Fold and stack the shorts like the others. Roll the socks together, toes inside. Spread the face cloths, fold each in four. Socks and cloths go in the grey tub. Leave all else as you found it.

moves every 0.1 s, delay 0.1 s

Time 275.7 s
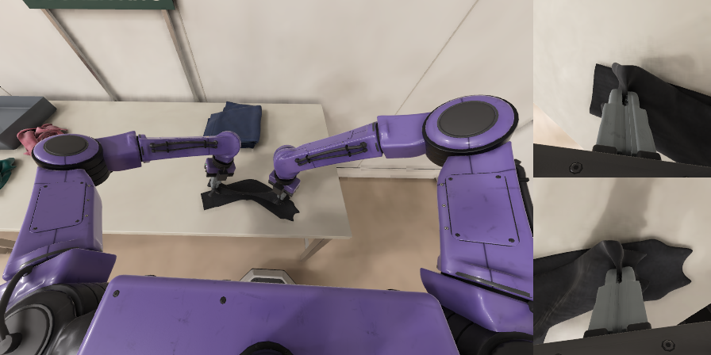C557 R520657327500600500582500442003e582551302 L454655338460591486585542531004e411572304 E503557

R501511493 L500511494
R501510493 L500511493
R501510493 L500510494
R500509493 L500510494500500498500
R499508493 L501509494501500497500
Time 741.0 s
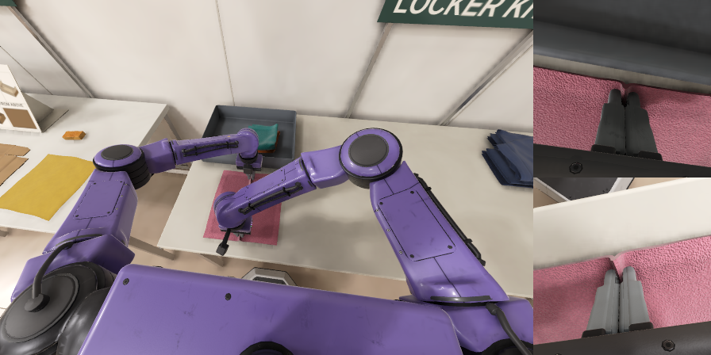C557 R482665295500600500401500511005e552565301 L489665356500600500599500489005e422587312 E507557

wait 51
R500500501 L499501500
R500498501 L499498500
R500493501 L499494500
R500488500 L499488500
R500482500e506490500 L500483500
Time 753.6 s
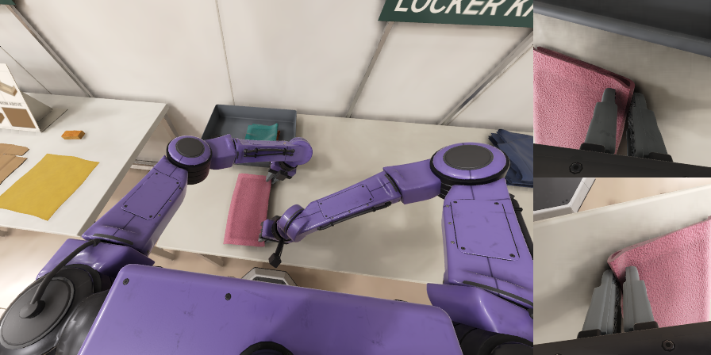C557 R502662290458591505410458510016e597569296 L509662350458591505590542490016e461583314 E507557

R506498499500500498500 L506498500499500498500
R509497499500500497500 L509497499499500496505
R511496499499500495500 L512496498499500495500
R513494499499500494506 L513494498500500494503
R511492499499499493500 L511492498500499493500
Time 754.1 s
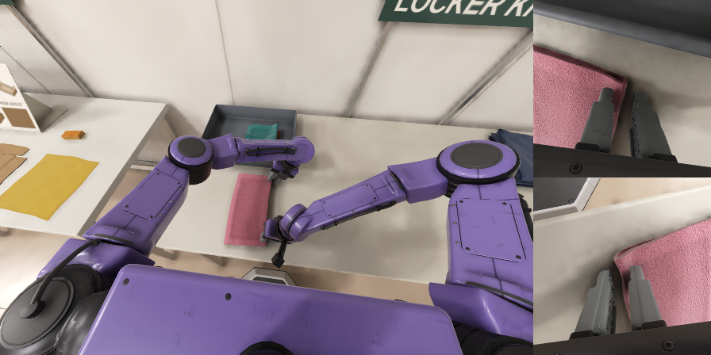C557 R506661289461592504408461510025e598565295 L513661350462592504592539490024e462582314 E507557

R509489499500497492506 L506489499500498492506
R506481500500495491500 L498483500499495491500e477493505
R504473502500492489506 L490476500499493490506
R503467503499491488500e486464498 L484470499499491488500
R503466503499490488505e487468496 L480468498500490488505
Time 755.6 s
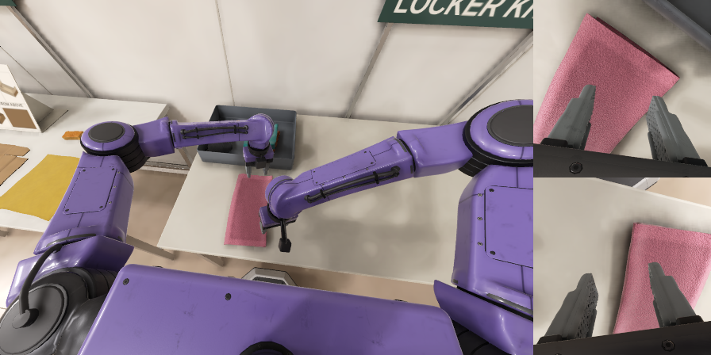C557 R510644295490599500406491467054e589548295 L492644346493600497594508533054e422572313 E507557

R501498511502485498500e503507502 L471497492499485498500
R501498511502485498503 L472497492499485498503
R501499510502485499500 L472498493499485497500
R502499510503486499503 L473498493500485497504
R502499510503486498500 L475499493500485497500
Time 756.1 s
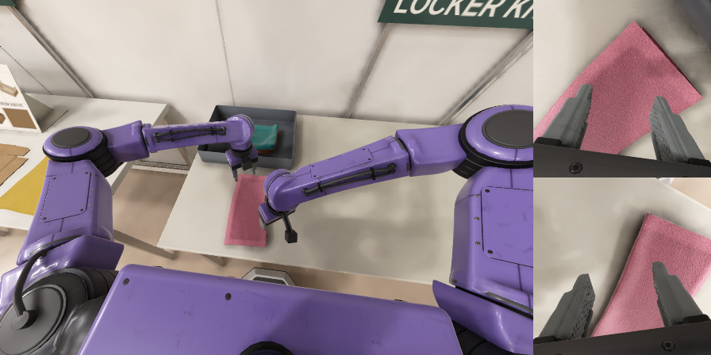C557 R511643299492600501414493449064e590550295 L482643343497600495586505550064e409571307 E507557

R502499509503486498503 L477499493500486497503
R501499508502486498500 L480499494499486497500
R501499507502486498504 L482499495499486497503
R500499506502486498500e500506502 L485499496499485497500
R500500505503486498500 L488499496500486498500
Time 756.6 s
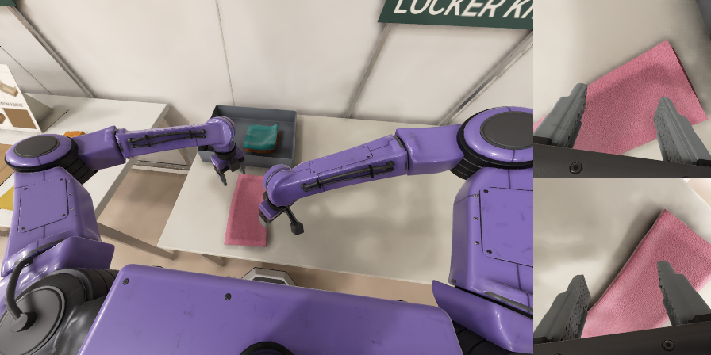C557 R511643303494600503426498433071e590551295 L473643340503600495574501567070e400570301 E507557

R500500503502490499500 L493500497500490499500
hold
hold
hold
R498502504500495501500 L501501496500495499500
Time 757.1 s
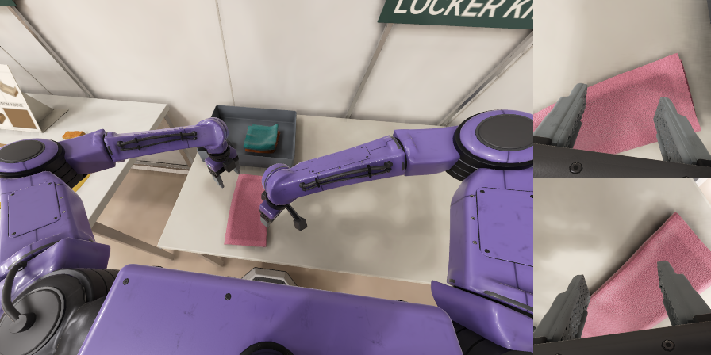C557 R511643304495600505434500425071e590552296 L471643340505600495566500575070e398570299 E507557

R496504507500491501503 L503503492500491499503e496504497
R493506512501487501500 L505506487499487498500
R492508514501486501500 L506508485499486498500
R491509516501485502500 L507509483499485498500
R490510517501485502503 L507510482499485499503
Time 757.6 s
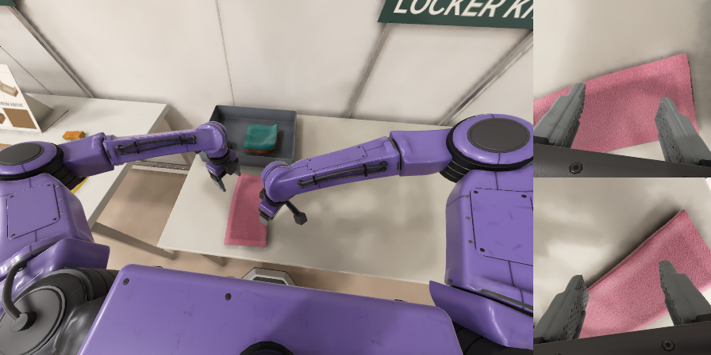C557 R509645308493600504445500417074e589556297 L472645336508600496555500584073e396571298 E507557

R490511518501485502500 L508511481499486499500
R490512518501486502500e495519505 L507512481499486499500
R490512518501486502500e494521505 L507512482499486498500
R490513517501486502503 L507513482499486498504
R491513515501486502500 L506514484499486498500
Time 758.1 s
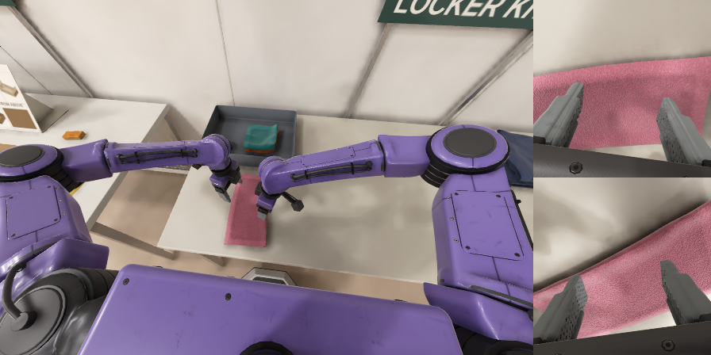C557 R505650315490599503464499407080e587564299 L475650328510599496537500593080e396573297 E507557

R492514513501486502500 L506514485500485498500e499508498
R494513511501486502500 L505513489500485498500e499509498
R496513508501486501500 L504513491500486499500
R497513505501488501500 L502513494499489499500
R499514503501492501503 L501514496499492499503
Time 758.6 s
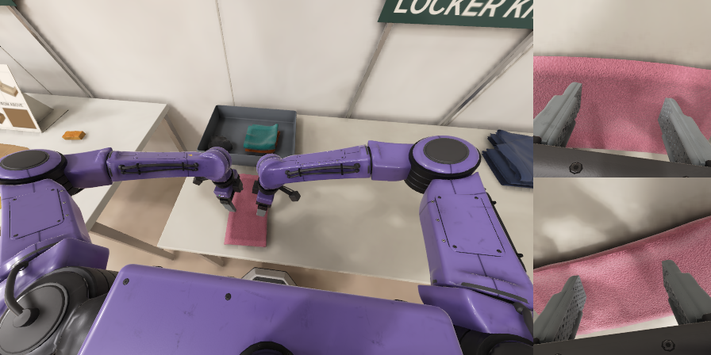C557 R502655320487599502483499401080e585570300 L477655323513599498516500599080e395575296 E507557

R500515501 L500515499
R500516500 L500516500
R500516500 L500516500
R500516500e498513500 L500515500
R500513500 L500513500
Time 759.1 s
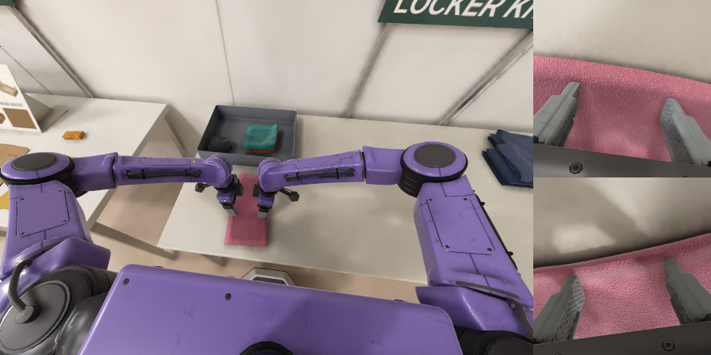C557 R502661320486599501488500401083e584574300 L477662322514599498511500599083e396577297 E507557

R500510500500500500497 L500510500
R501507500 L500507500500500500497
L500504500500500500496
R501504500500499500503
L500502500500500500503
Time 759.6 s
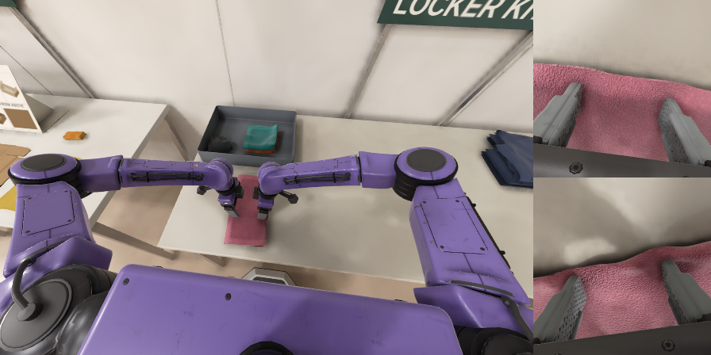C557 R502665321486599501488500401080e584577301 L477665323514599498511500599079e397579298 E507557

hold
hold
hold
hold
R501502499500500500492 L500503500500500500490
L500503500500500500490
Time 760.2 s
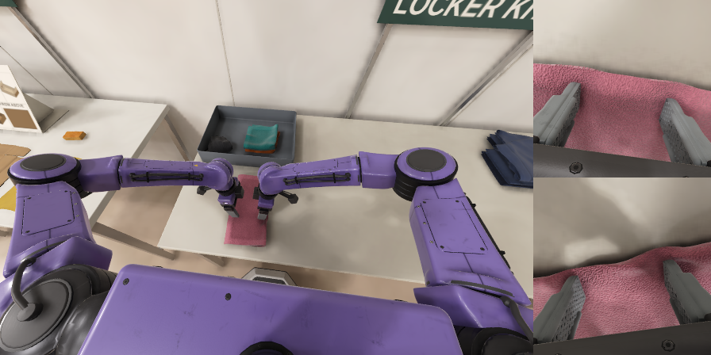C557 R502665321486599502489500401080e584577300 L477665323514599499511500599072e397579298 E507557

L500503500500500500503
hold
R500502500500500499493 L500502500500500500492
hold
hold
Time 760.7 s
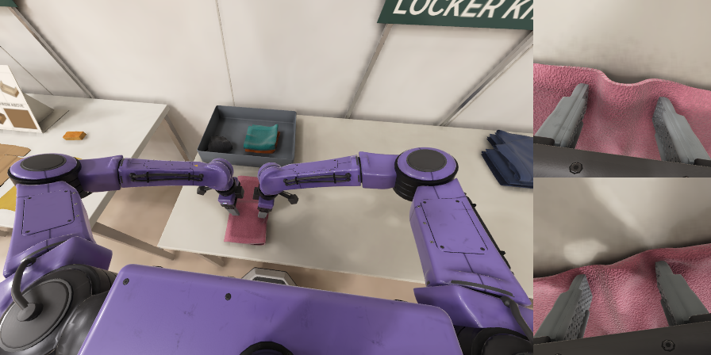C557 R502665320486599502489500401067e584577301 L477665323514599499511500599067e397579298 E507557

hold
hold
R501502501500500500493 L499503500499500500493
hold
hold
hold
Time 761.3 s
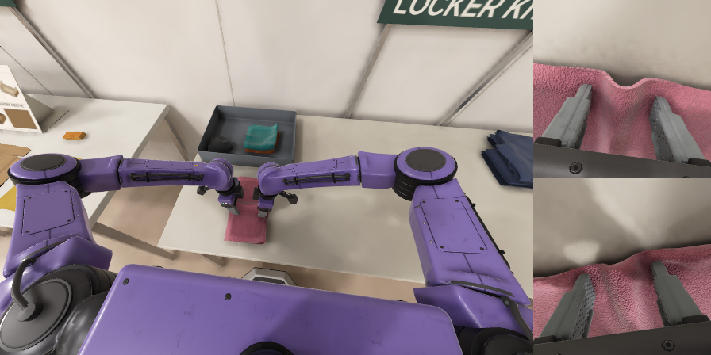C557 R502665320486599502489500401060e584577301 L477665323514599498511500599060e397579298 E507557

R501502501500500500494 L500502500500500500493
hold
R500502500500500500492 L500502500500500500493
hold
R500502500500500500493 L500503500500500500493
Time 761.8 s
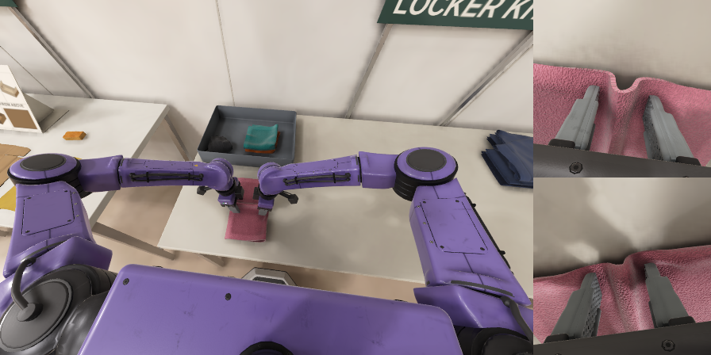C557 R502665320486599502489500401046e584577301 L477665323514599499511500599047e397579298 E507557

hold
R501502501500501500493 L500503500500500500493
Le499504499
R501502501499500500493 L499502500500500500493
hold
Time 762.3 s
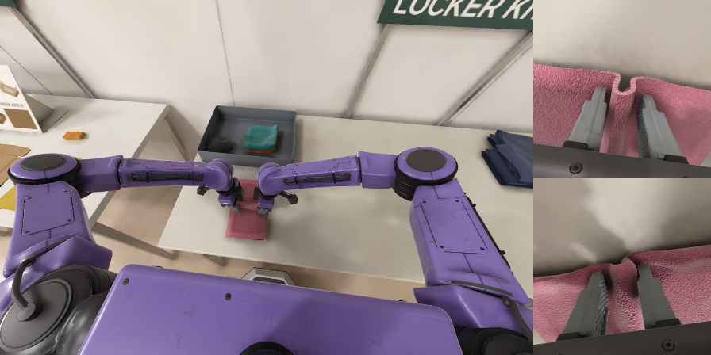C557 R502665320486599502489500401027e584577301 L477665323514599499511500599026e396579298 E507557

hold
hold
hold
R500502500500501500492 L500503500499500500492
hold
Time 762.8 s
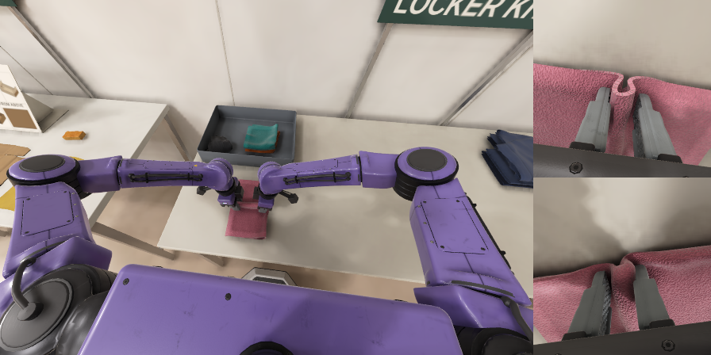C557 R502664320486599501489499401021e584576301 L477664323514599499511499599019e396579297 E507557

R501502500500500500490
hold
R501503501500500499506
hold
hold
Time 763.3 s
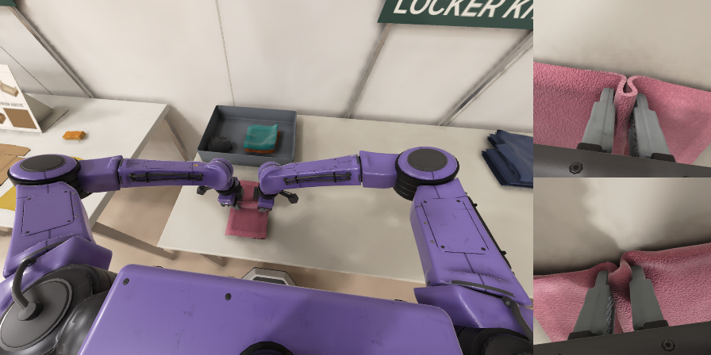C557 R502664320486599501489500401021e584576301 L478665323514599498511500599019e396579298 E507557

hold
R500500501500500500500 L500500501
hold
hold
hold
L500501500
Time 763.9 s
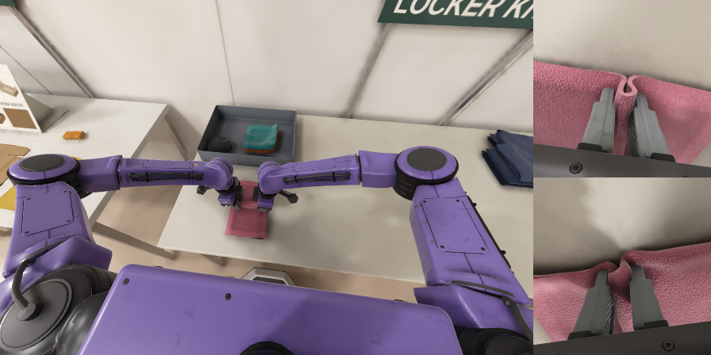C557 R502664320486599501489500401021e584576301 L478664323514599498511500599019e396579297 E507557

hold
R500500500500500500490 L500500500500500500491
R500498500500500500490 L500498500500500500491
R500494500500500500491 L500494500500500500494
R501489501500500500493 L500489500500500500494
R500484501500500500493 L500484500500500500494
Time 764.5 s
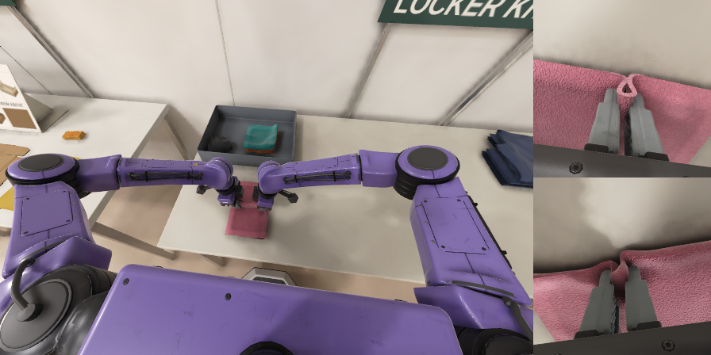C557 R502663320486599501489499401012e584575300 L478663322514599498511500599010e396578297 E507557

R500479500500500500494 L500480500500500500495
R500474500500500500494e504487498 L500475500500500500495
R500467500500500500495e506483498 L500467500500500500495e494488495
R500459500e508479497 L500459501e493485495
R500450500e507472496 L500449501e494482494
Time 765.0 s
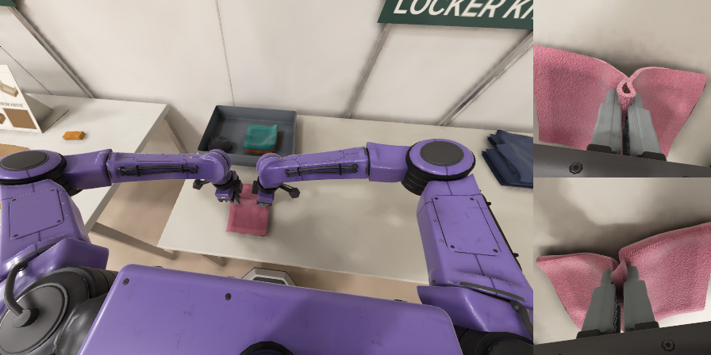C557 R502651320486599501489500401011e586569300 L478651322515599498511500599009e394573295 E507557

R501444500e506469495 L499444501e495478494
R501442500e505468494 L500442501e496477494
R501443502e504470493 L500444503e498478496
R502445507e503472493 L501445508e501478498
R503447512e502475493 L502446512e505479501
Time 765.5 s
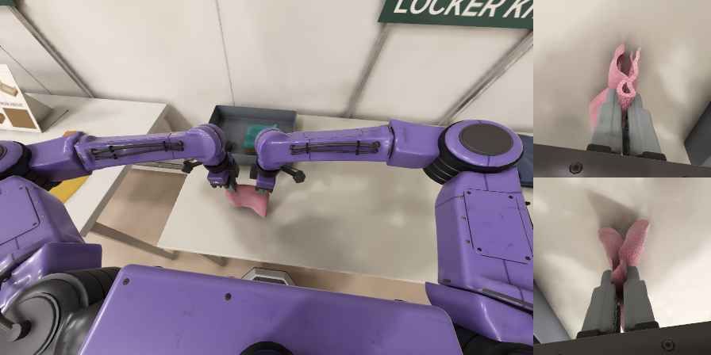C557 R502628321486599501489500401011e588556297 L478628324515599498510500599009e392564293 E507557

R504449517e501478494 L504448517
R505454518e499482495 L504454518
R505462517 L504462517
R504473513 L503473514
R502484508 L502484508
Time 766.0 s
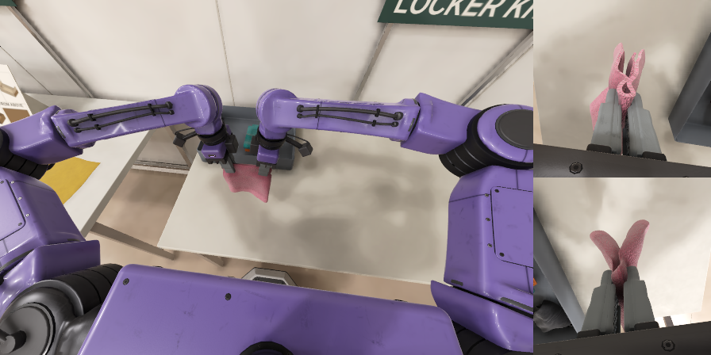C557 R503609328486599501489499401011e588549295 L479610331514599498511501599009e396557295 E507557

hold
hold
hold
hold
hold
